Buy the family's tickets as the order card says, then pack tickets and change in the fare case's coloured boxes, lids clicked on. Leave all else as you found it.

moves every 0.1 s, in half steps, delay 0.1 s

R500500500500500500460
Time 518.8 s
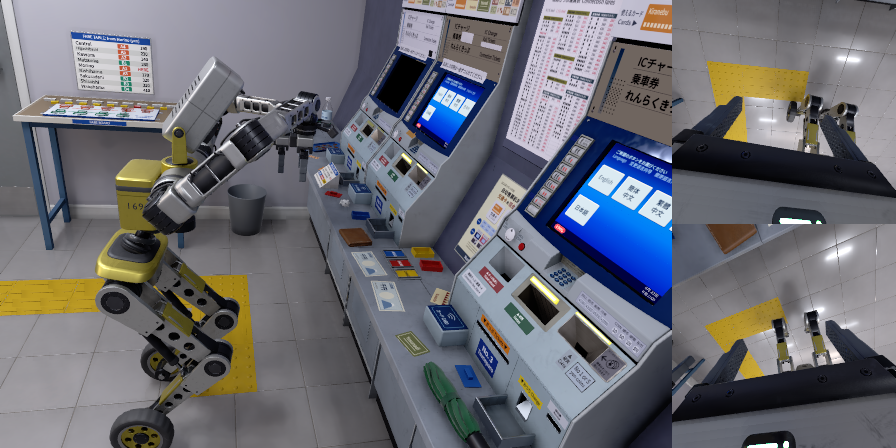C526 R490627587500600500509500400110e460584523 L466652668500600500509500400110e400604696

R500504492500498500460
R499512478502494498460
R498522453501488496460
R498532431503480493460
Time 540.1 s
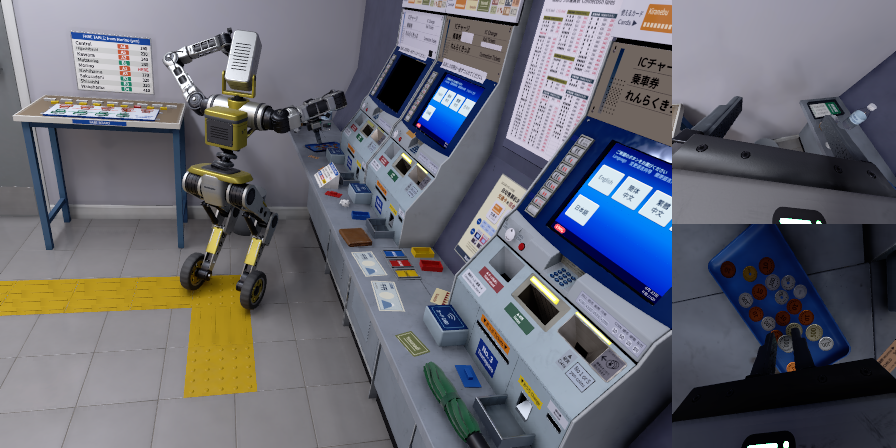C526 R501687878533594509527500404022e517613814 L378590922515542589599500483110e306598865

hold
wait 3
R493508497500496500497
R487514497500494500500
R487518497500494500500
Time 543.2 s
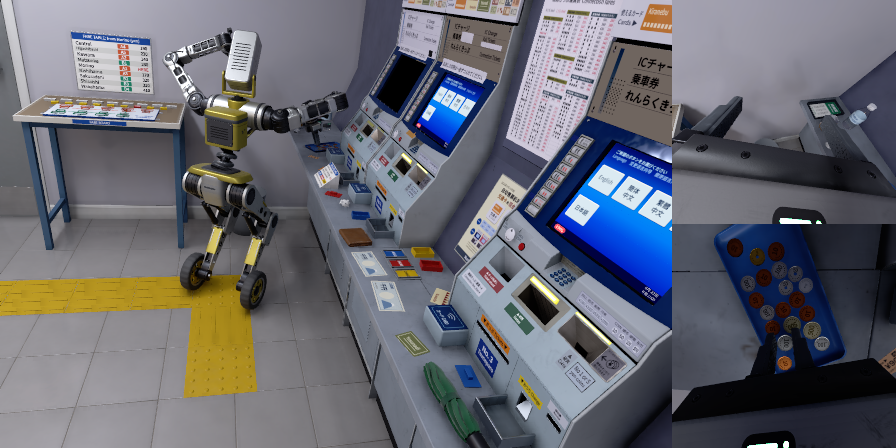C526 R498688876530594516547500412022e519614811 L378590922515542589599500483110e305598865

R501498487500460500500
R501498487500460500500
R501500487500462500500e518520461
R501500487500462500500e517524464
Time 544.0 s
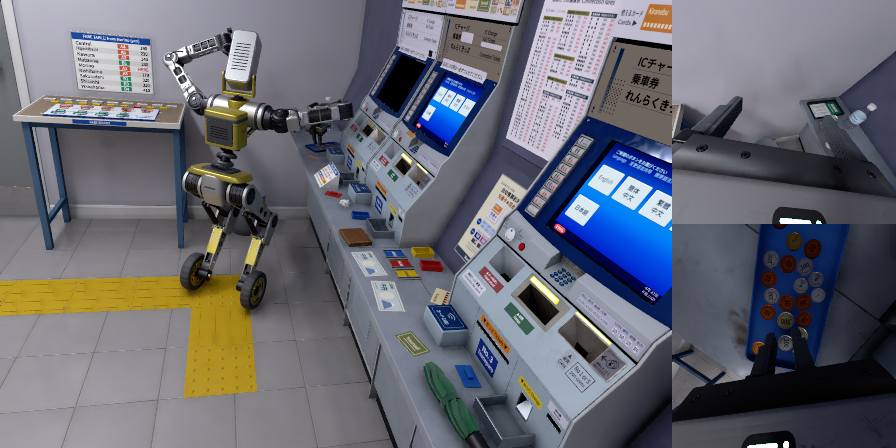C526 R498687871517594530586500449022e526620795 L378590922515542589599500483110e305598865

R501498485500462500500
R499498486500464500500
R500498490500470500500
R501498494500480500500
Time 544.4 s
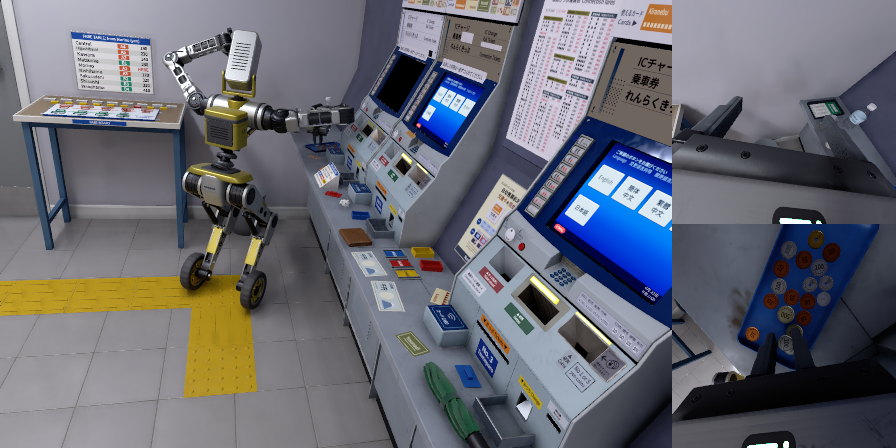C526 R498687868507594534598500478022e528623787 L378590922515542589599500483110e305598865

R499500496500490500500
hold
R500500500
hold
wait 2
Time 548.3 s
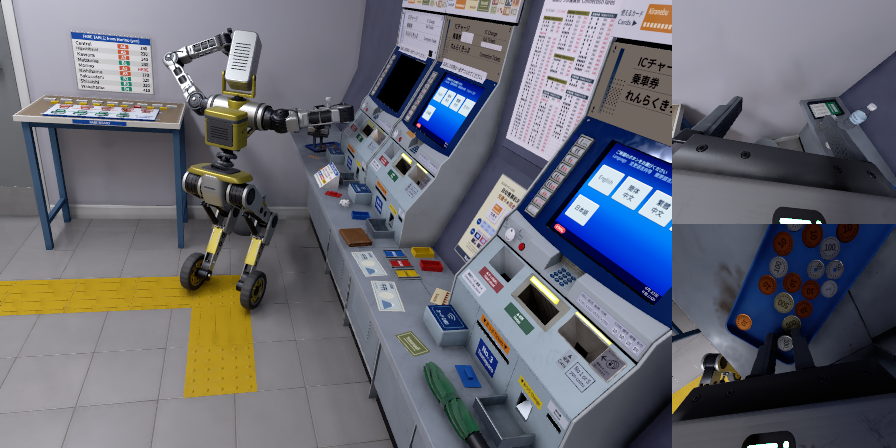C526 R499690865503598520599500485022e527622789 L378590922515542589599500483110e305598865

R551488559500508500497
R561494565500508500497
R563496566502508500497
R562496569502508500497
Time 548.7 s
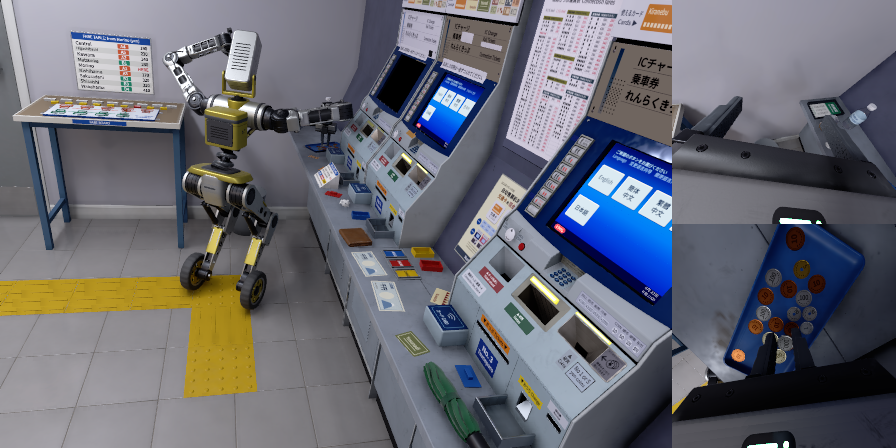C526 R510688877504598520598500480022e526621796 L378590922515542589599500483110e305598865

R553498558500508500500e484494550
R537498541500506500497
R523496524502502498497
R510498508502500498497
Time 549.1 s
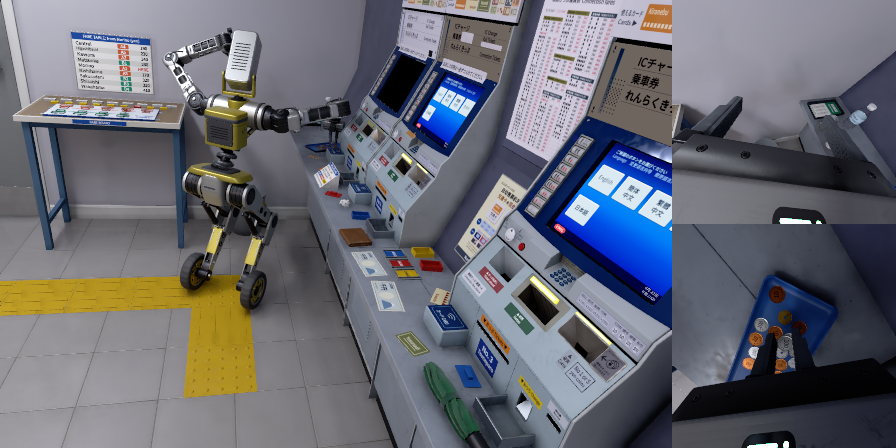C526 R520687888505598520597501475022e523621806 L378590922515542589599500483110e305598865

R502500502500500500497
R500500500500502500497
R500500500500500500497
R500500498500500500497
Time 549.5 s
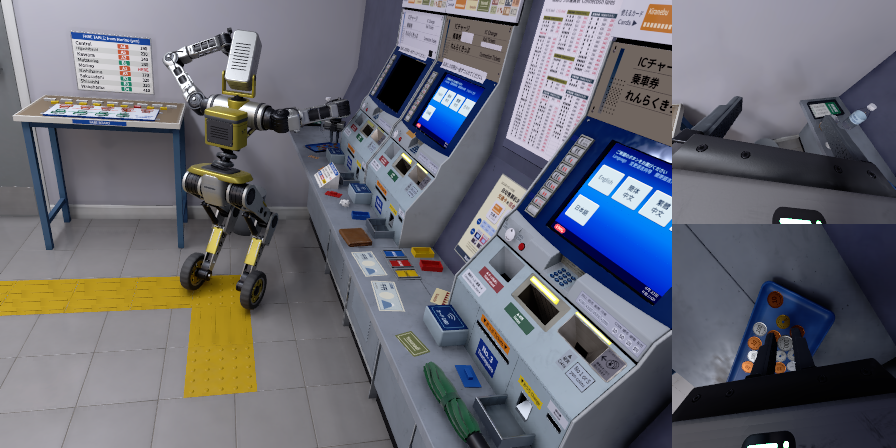C526 R521687889505598520597500475022e523621807 L378590922515542589599500483110e305598865

R500500500500500500497
R500500500500500500497
R500500500500500500497
R500500500500500500497
R500500500500500500497
R499504496500500500496
R498512490500502500500
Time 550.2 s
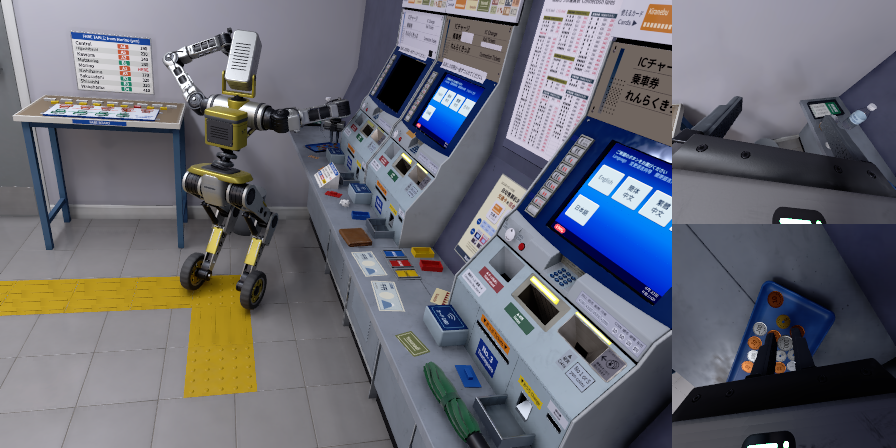C526 R521687889505598520597500475022e523621807 L378590922515542589599500483110e305598865

R498518488500504500500
R496520491
R499518494500502500500
R499514496
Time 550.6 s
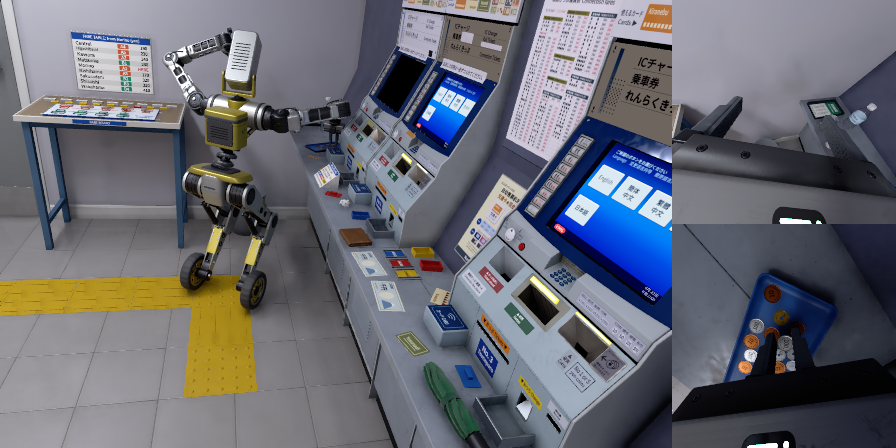C526 R520690887505598520596500473022e523622805 L378590922515542589599500483110e305598865

R500508498500500500510
R500504500500500500506
hold
hold
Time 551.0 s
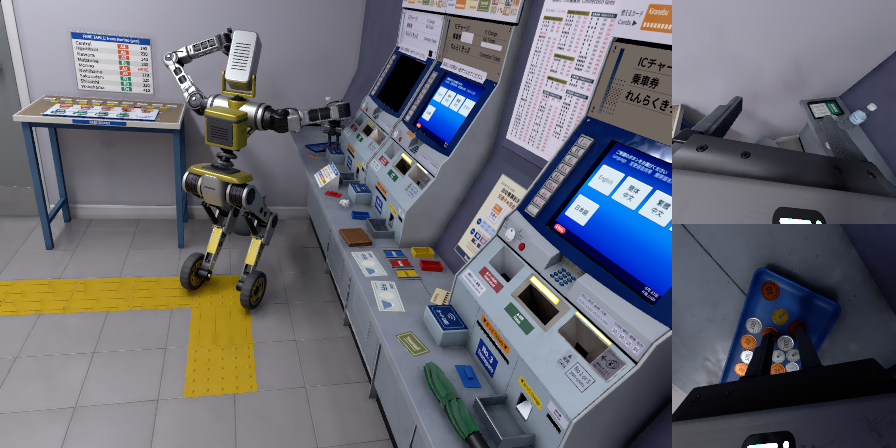C526 R520692886505598520596500473032e524623805 L378590922515542589599500483110e305598865

R500500500498500500500
R500500498492500502500
R499500494484500503500
R498500490475500507500
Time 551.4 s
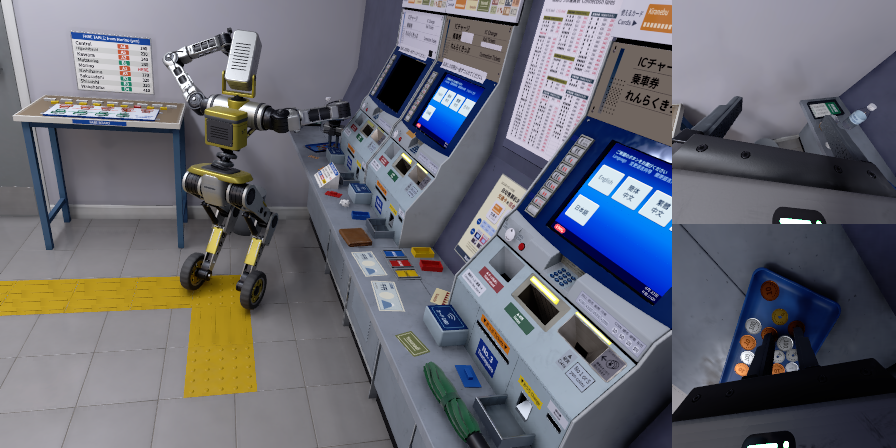C526 R520693886505598519596500473028e523622806 L378590922515542589599500483110e305598865

R496500489471500508500
R496500489469500509500
R496500489469500509500
R498500490471500508500
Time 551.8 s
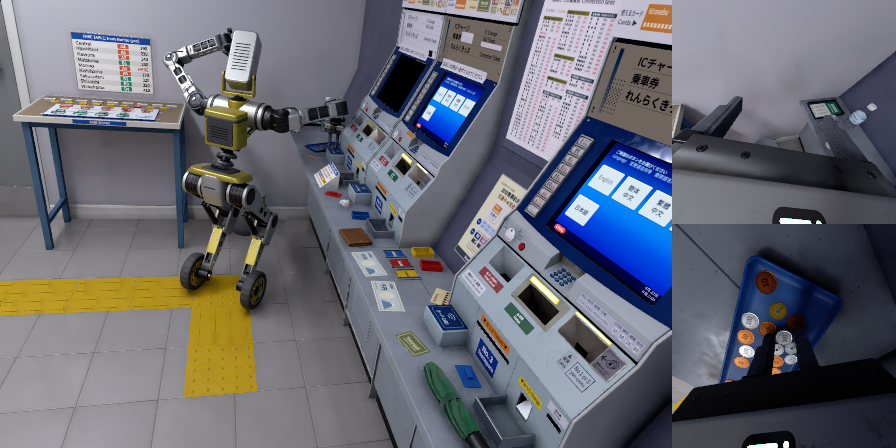C526 R520693884499600497596500473028e520623814 L378590922515542589599500483110e305598865

R498500492477500507500
R499504494486500503500
hold
hold
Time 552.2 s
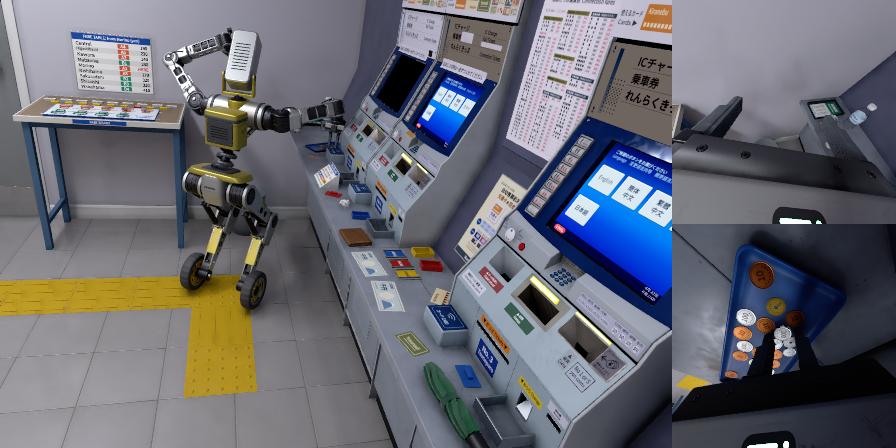C526 R519693882494598481596501473028e516625822 L378590922515542589599500483110e305598865

hold
R500504500500500500496
hold
hold
R500504500500500500496
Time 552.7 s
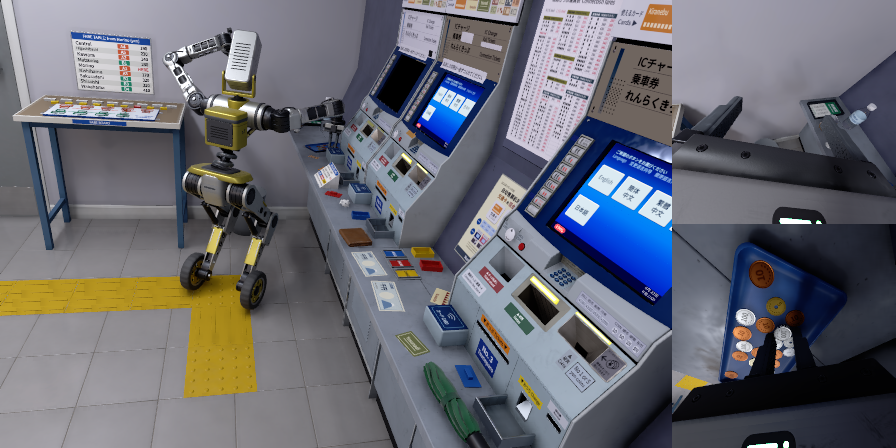C526 R519693882494598480596500473024e515625822 L378590922515542589599500483110e305598865

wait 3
R500504500500500500496
hold
hold
R500488498
R493470495
R468456484500502500500e506468478
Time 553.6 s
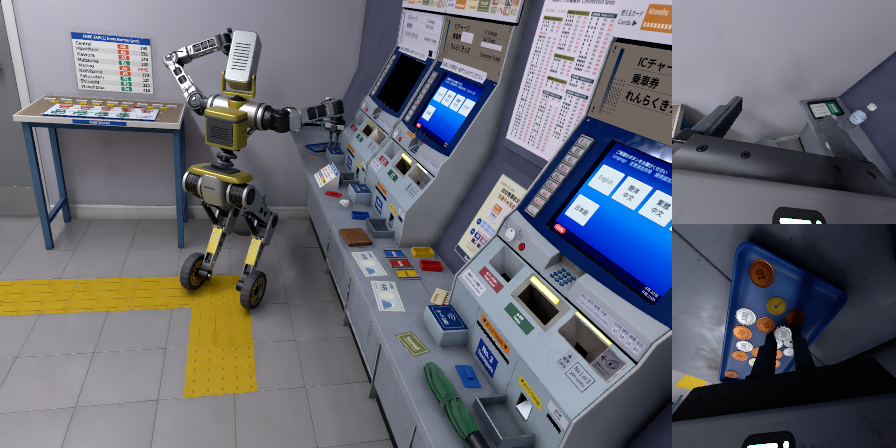C526 R519692882494598480596500473022e516624822 L378590922515542589599500483110e305598865

R442454469e510462469
R429452462500504500500
R424452459
R421454457498504502500
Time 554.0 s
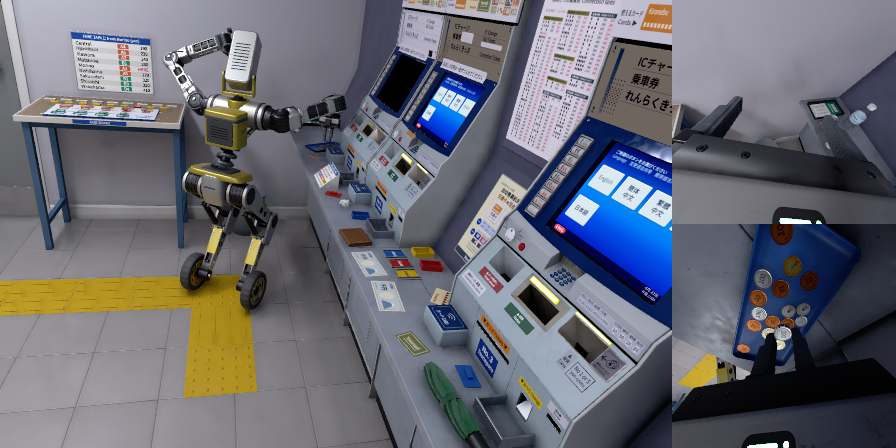C526 R508682876495598481596500471022e517617816 L378590922515542589599500483110e305598865

R420454458498504502500
R420452458498504500500
R420452458e494468483
R420454460500504502500e491466488
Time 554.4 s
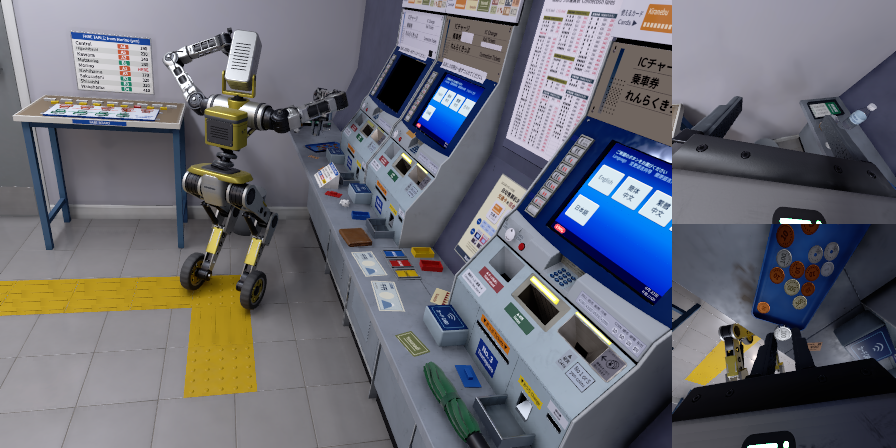C526 R491672867494598480595500469022e518612810 L378590922515542589599500483110e305598865

R424456461
R442464469498502500500
R461476480498502500500
R480490492
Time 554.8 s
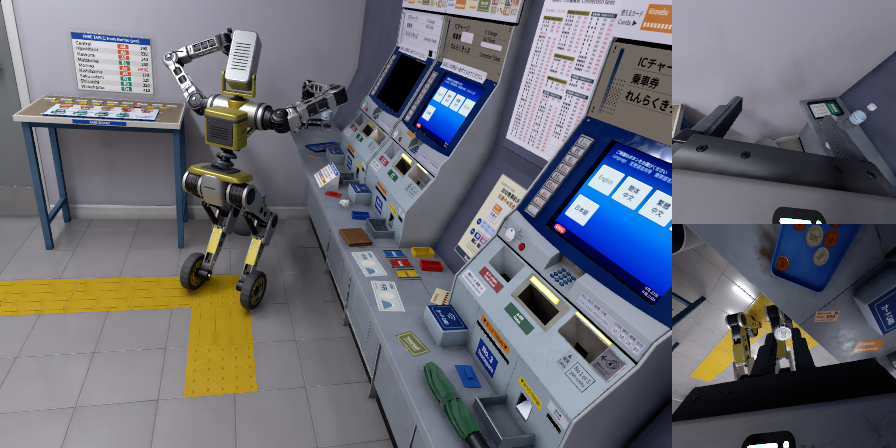C526 R476663859494598481594500467022e517605808 L378590922515542589599500483110e305598865

hold
R500500500
hold
B499500501
B495500506
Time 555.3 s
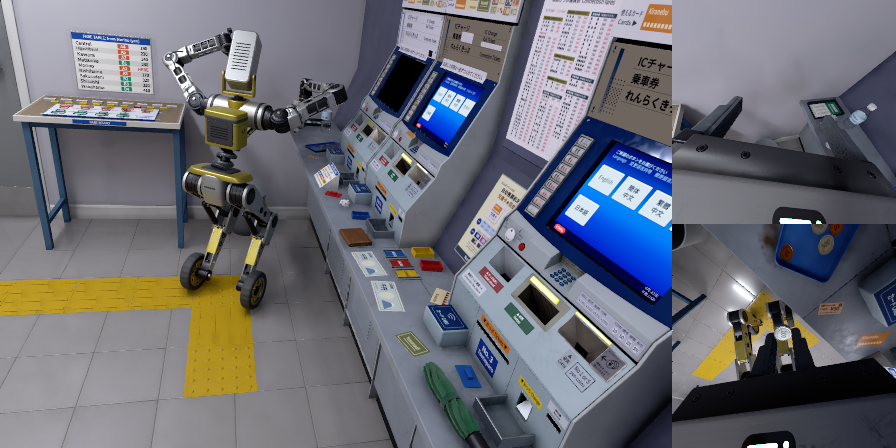C526 R473662858493598480594500466022e516605808 L378590922515542589599500483110e305598865

B487500514
B477499525
R498498500 L497498496 B468499536
L497498496 B460499546
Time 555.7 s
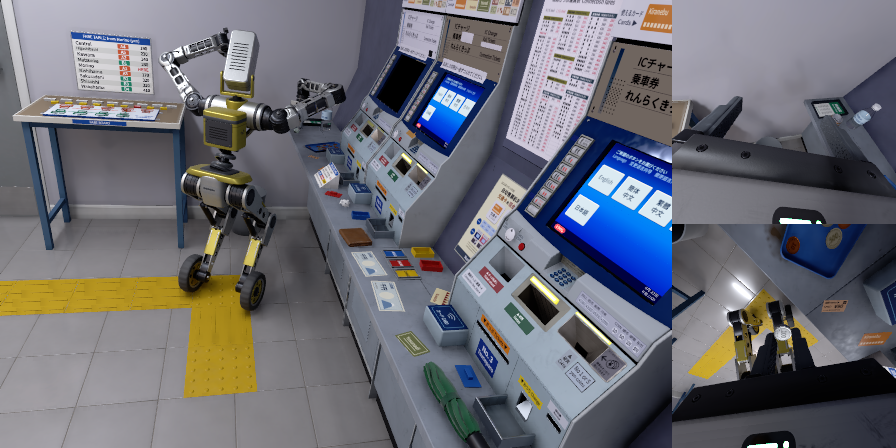C526 R469662856494598480595500470022e514605808 L371590916512542590599500487110e301598856

B453498554
B446497561
L500498498 B440496567
B436496573
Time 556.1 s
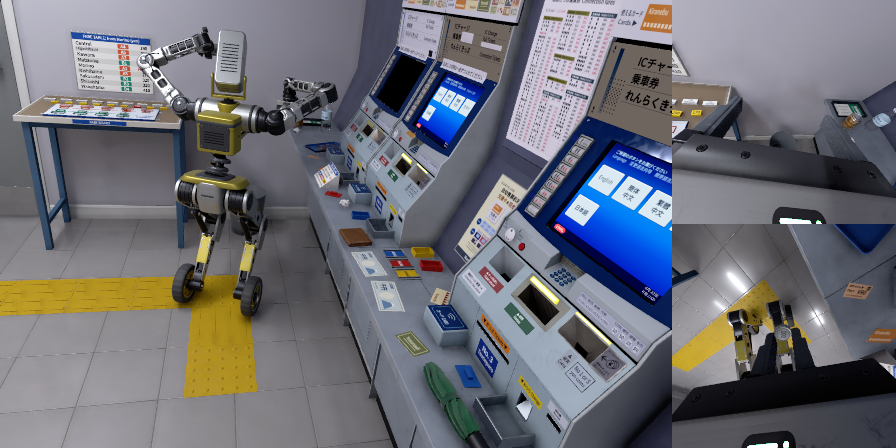C526 R452662847497598479599500486022e503605807 L346590891497542591600500503110e286598820

B434495576
R500500500 L500500498 B432495578
R500500500 B431495579
B432495578
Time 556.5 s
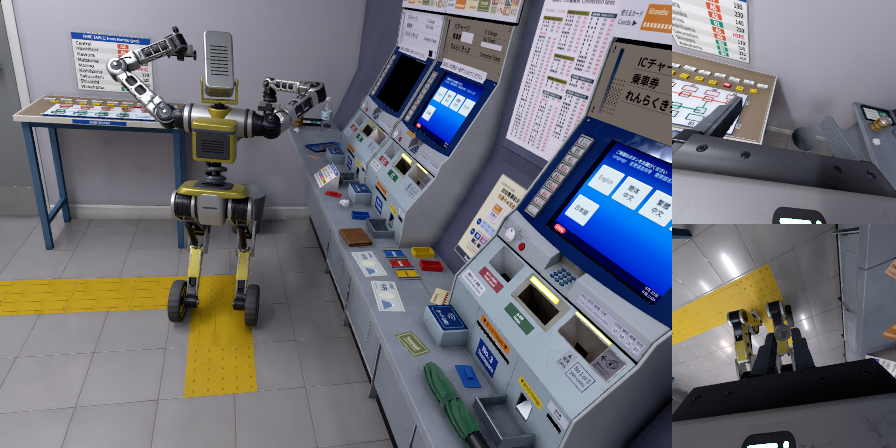C526 R433662833501598479600500505022e490604802 L320590855480542588597500522110e275599766

B434495576
B437495572
B441496567
B447497560
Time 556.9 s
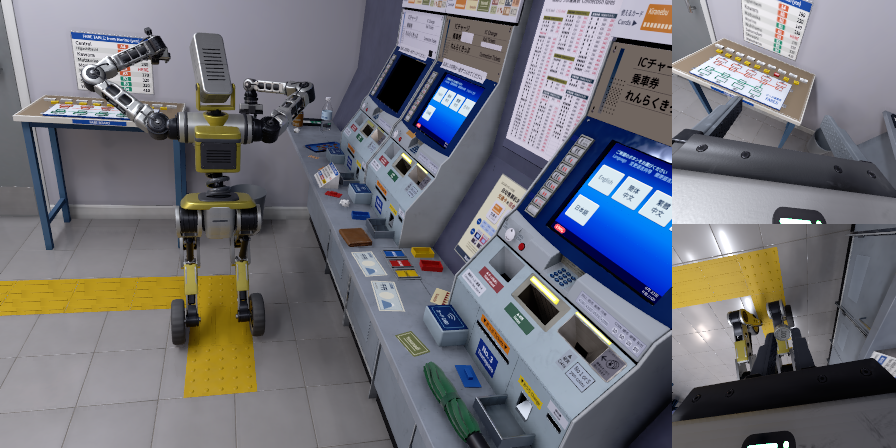C526 R415662811506598480596500529022e477604795 L300590805460542581590500545110e276599710

B454498553
L501500504 B462498544
B470499535
R502502502 L501502504 B479500524
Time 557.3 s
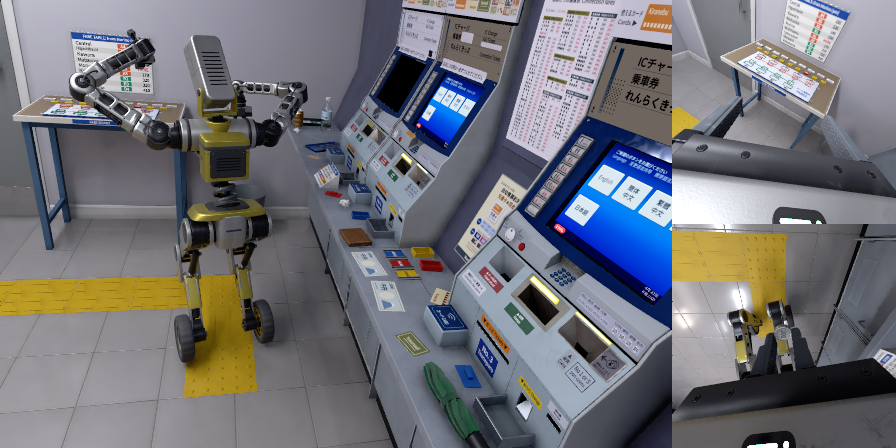C526 R404661790510598482589500546022e470604788 L293590763445542572579500561110e286599671

B488500514
L501502504 B495500504
R500500502 B496500494
L500500502 B491500485
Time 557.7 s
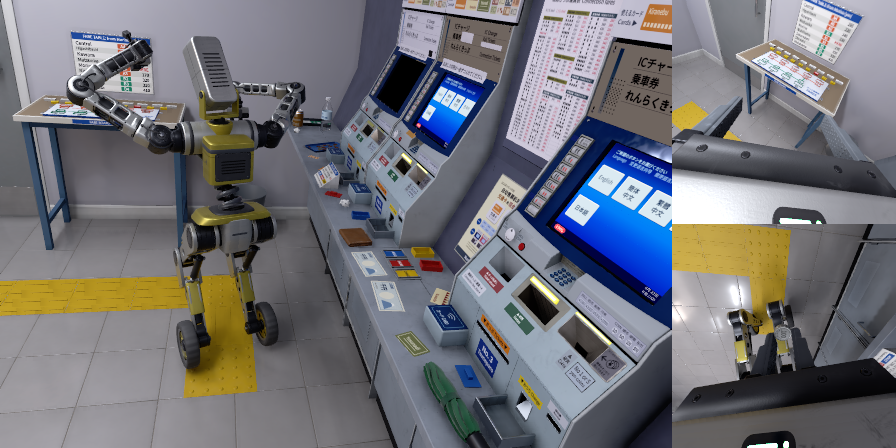C526 R403662784511598482586500551022e468605785 L293590752441542569576500565110e290598660

B483500477
L502498500 B476501470
R502500500 L502498500 B470501462
R502500500 B466502455
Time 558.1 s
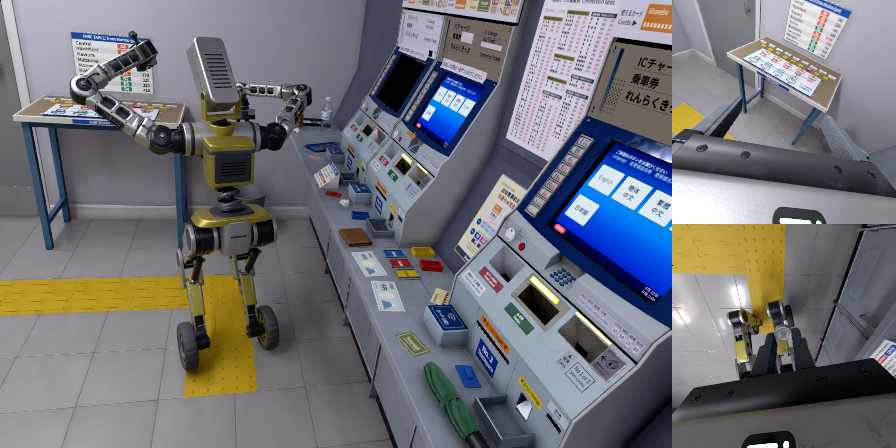C526 R412662779509598481589500545022e478605776 L301590755446542573580500560110e292598662

B461502448
L502500500 B456502441
L502500500 B452503436
B449503431
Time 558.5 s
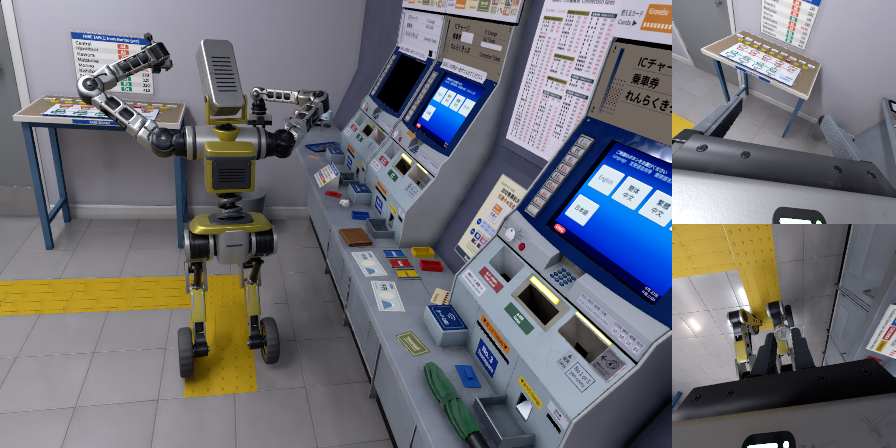C526 R435662762506598480595500531022e499605749 L320590755458542580588500547110e297598666

B445504427
R502500500 B443504423
B441504420
L500500500 B440505418
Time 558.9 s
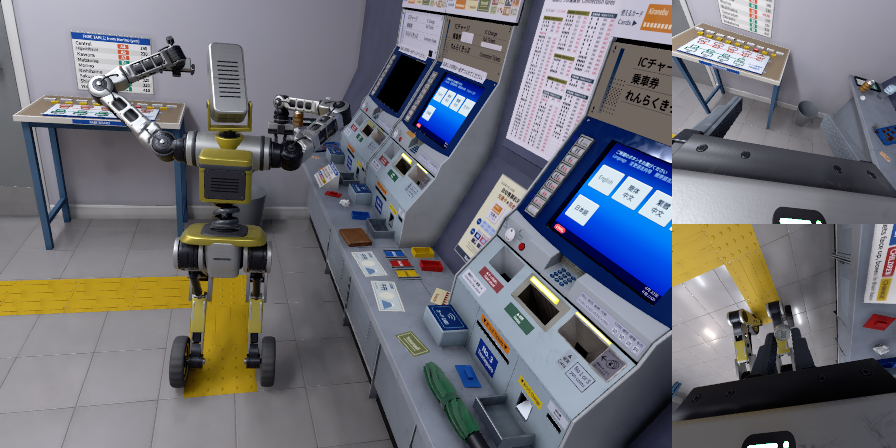C526 R461662733502598479600500509022e521605705 L348590751476542587597500526110e306598669

B439505418
B438505418
B439504418
B440504419
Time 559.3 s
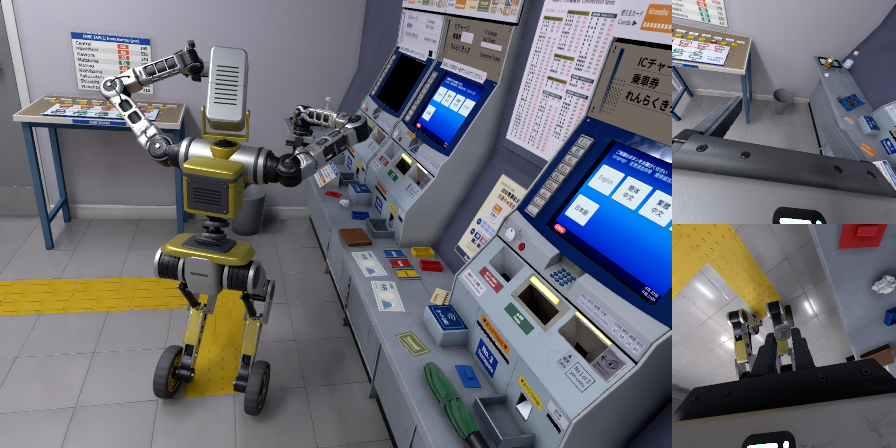C526 R483662693497598479599500484022e534605652 L378590739499542591600500501110e316598670

B442504422
B445504425
B448504429
B451503434
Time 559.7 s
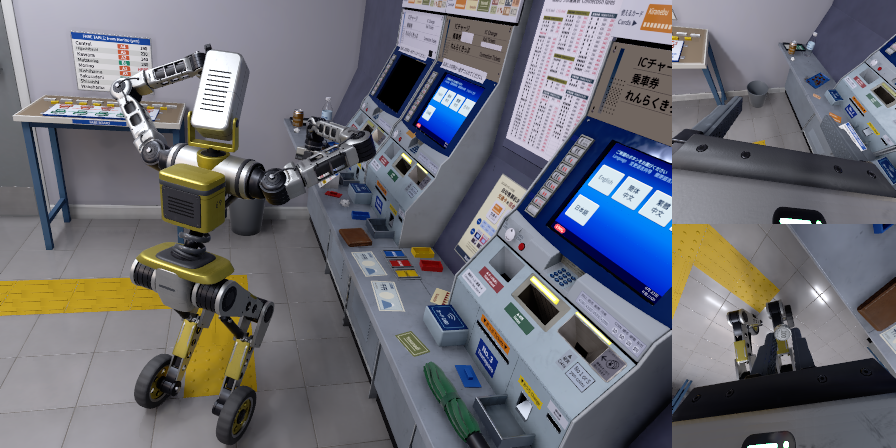C526 R493662651492598481592500461022e533605599 L402590721520542588597500478110e326598668

B455503440
B459502446
R498500502 L498500502 B464501452
B469501459
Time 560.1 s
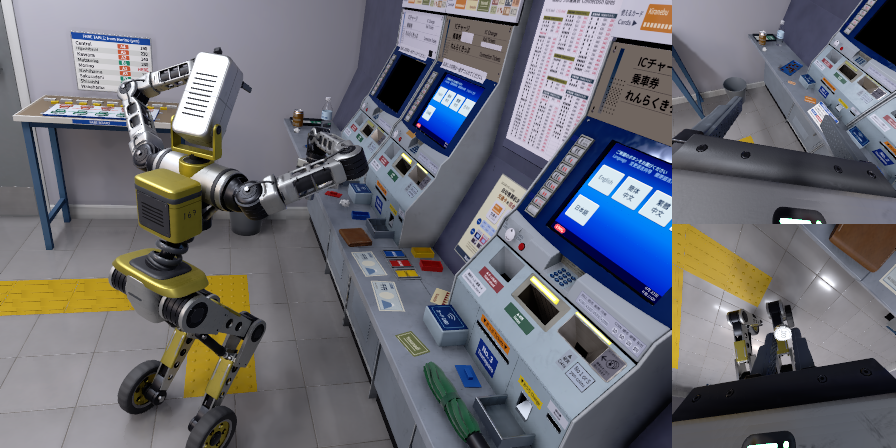C526 R494662618488598483583500445022e524605559 L418590703536542583592500460110e333598666

B475501466
L498502502 B481501474
R500500502 L498502502 B488500482
L498502502 B494500491
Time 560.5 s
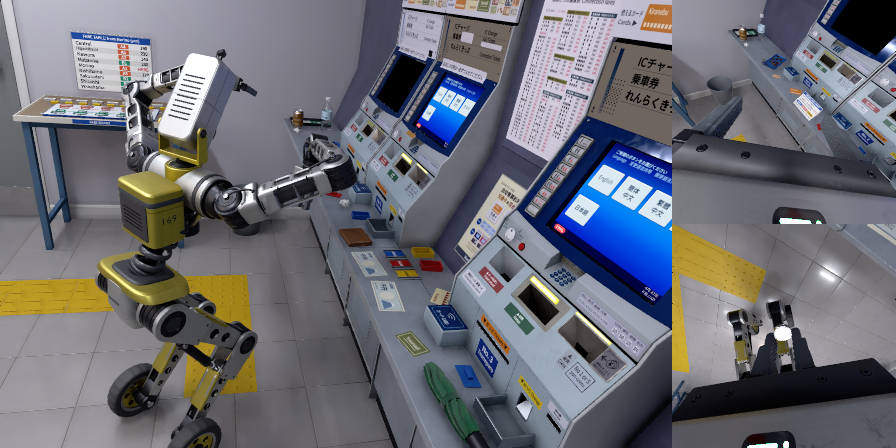C526 R492662599487598484577500436022e515605538 L425590692545542579587500450110e337598664

B499500495
B505500490
B512499478
B518499465
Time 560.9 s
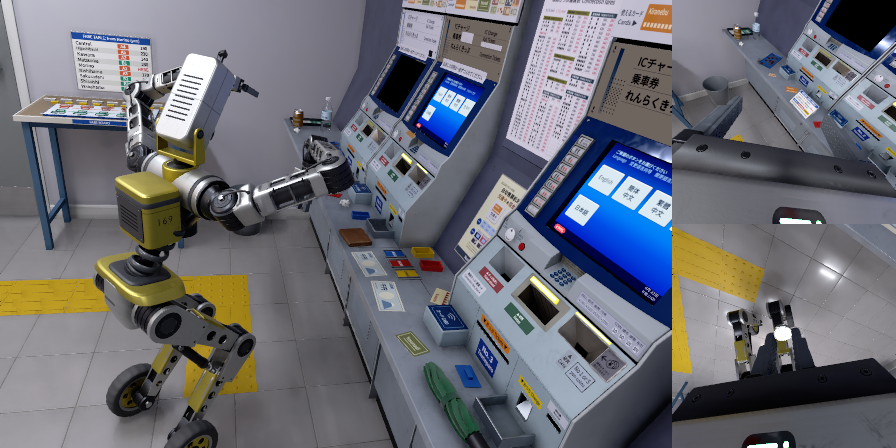C526 R492661596486598484575500434022e514605534 L428590691547542577585500448110e339598665

L504500499 B523499454
L502500500 B528499445
B532498437
B536498431
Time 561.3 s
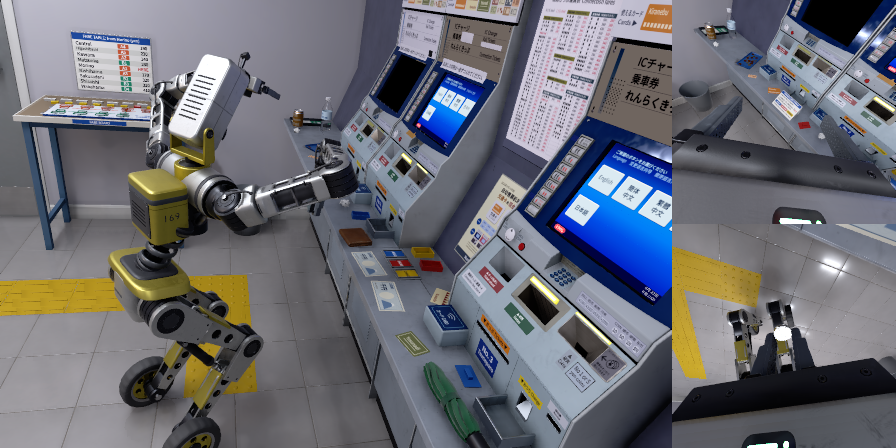C526 R503662590484598486566500425022e517605525 L452590692557542570578500437110e360598678

R500500498 L502500500 B538498426
L502500500 B539497423
B539497423
B539497424
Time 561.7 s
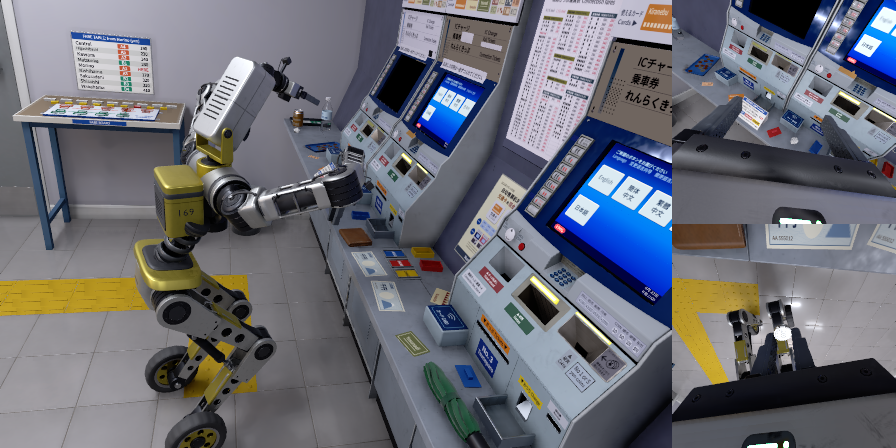C526 R519662577482598490548500412022e518605511 L492590688571542556562500422110e400598694

B537497427
B535498432
B531498439
B527499447
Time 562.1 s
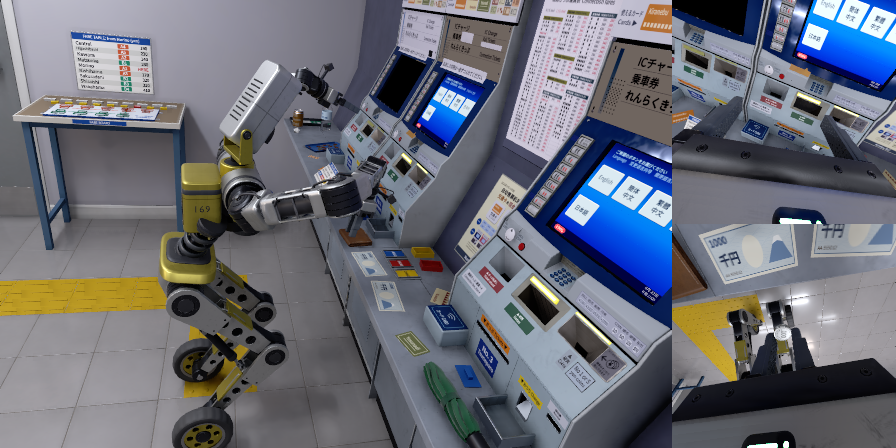C526 R531662562480598494529500404022e517605496 L526590677581542541546500411110e441598701

B522499457
B516499468
B510500479
R500498502 L496498501 B505500491
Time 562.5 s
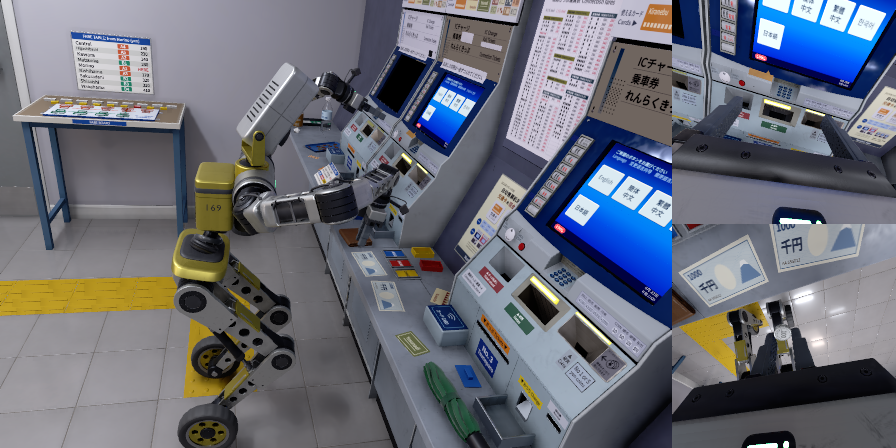C526 R538662549479598497515500401022e514605487 L550590663586542529532500405110e467598701

L497500505
hold
hold
hold
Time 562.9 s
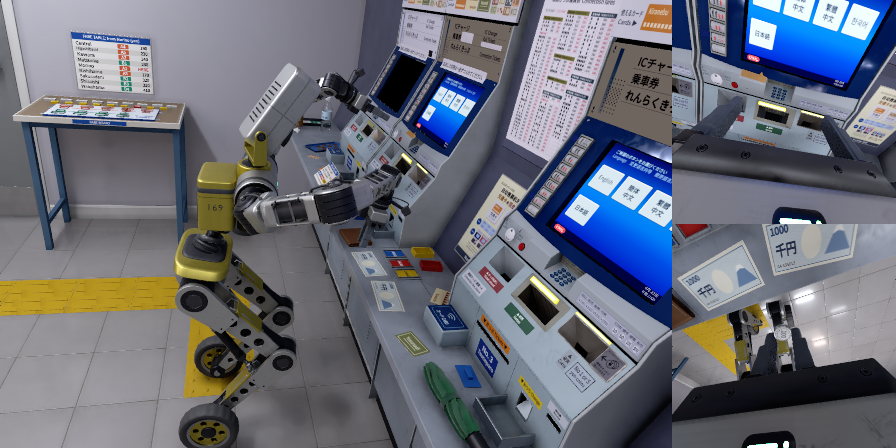C526 R539661547479598497512500401022e514605487 L554590661587542526529500404110e470598701

L500500500
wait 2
R507496513501500494500 L517494511502500498460
R512490528503500485500 L536486525501502496460
R519486543504498479500 L560476543502502491460
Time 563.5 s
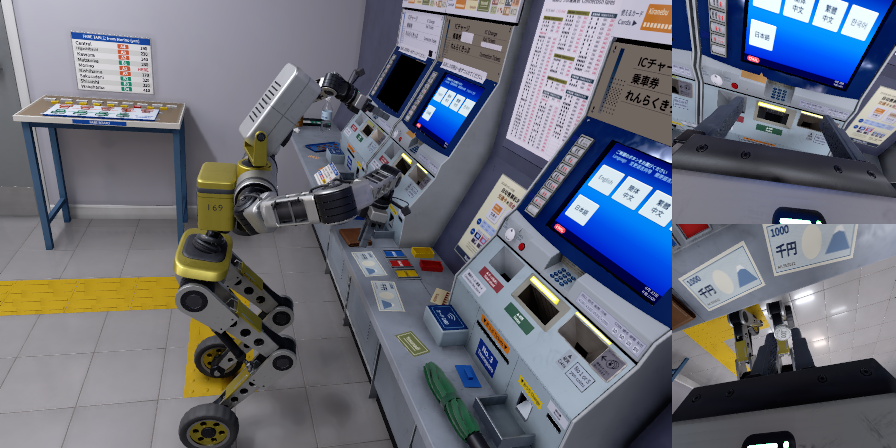C526 R540661548481598498512500401022e514604487 L555589662587541527529500404092e470599701

R523482550505498474500 L577466555503504487460
R524482554504498472500 L586464559503504487460e520506496
R524482554506498472500 L587464561503504487470e523502491
R524480554506498472500 L584464560503504485500e528502488
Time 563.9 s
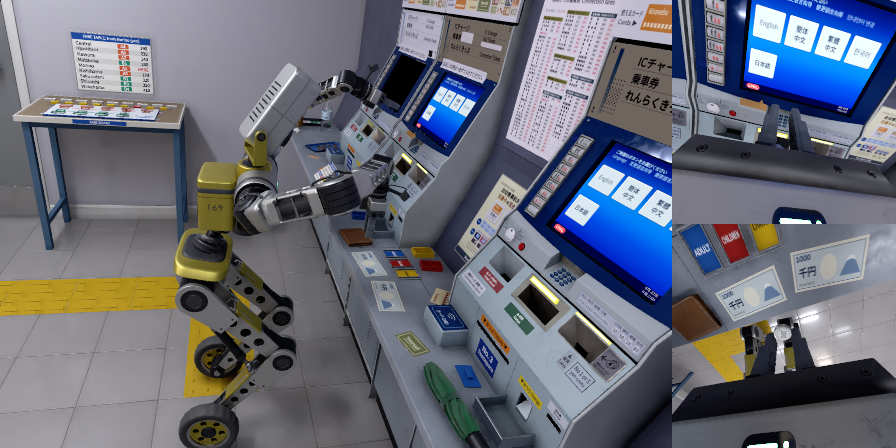C526 R544658559499600500513500401022e516600493 L571583673590535525527500404012e474600700

R526480554506498472500 L587462561503504485500e536502484
R526480554504498472500 L587462561505504485500e543500479
R524480554504500472500 L586462559505504485500e547498472
R524478554506500472500 L586464559503504487500e553496462
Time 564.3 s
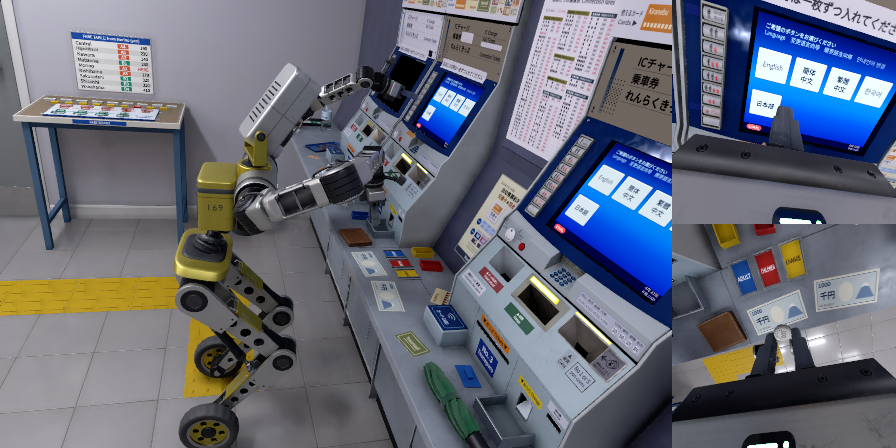C526 R549654569517598504515501401022e517596500 L587576684594526523524499403000e482601697

R524478554506498472500 L585468556503504487500
R526478554506498472500 L572486540
R526478554504498472500e497476542 L556504523501500496500
R524476554504498472500e493476544 L537508511
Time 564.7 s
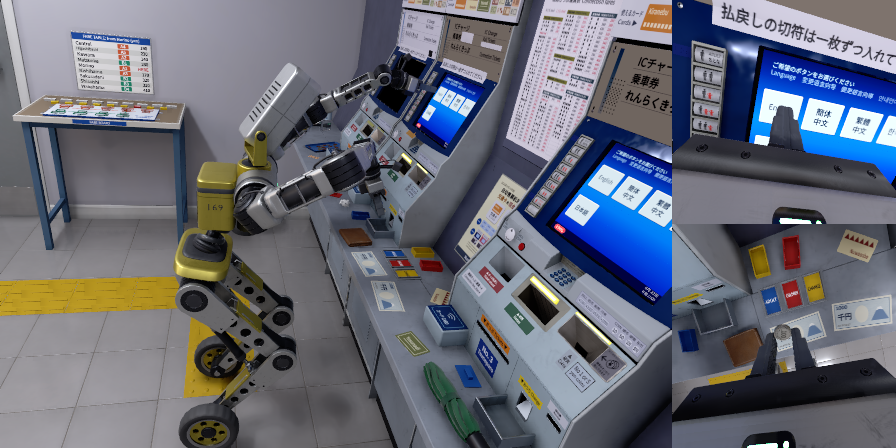C526 R555649582540591508516502401022e517591508 L607569697596517521521500402000e494600687

R522476555506498472500 L524508505
R524476554506498472500 L511506504
R524476554504498472500 L504502501
R524480554504498472500 L494496499
